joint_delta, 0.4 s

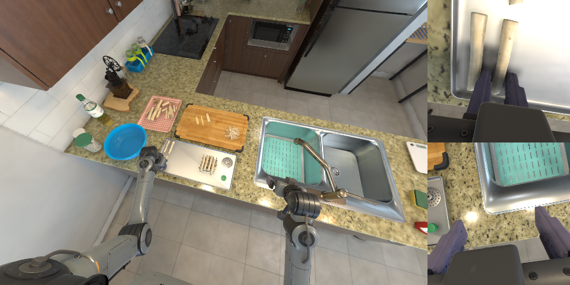R joints -14 4 -5 131 1 -87 5, 429 -231 1161, 50 0 -87, 0 -100 0, 94. L joints 3 1 22 81 0 -84 -22, 415 398 929, 0 0 -100, 1 -100 0, 22. Torso joints 781. Base. Head 15 63. Camera 221 16 1814, 44 12 -89, 26 -97 0

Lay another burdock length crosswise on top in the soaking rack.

L500500499501500500500489 B500500500
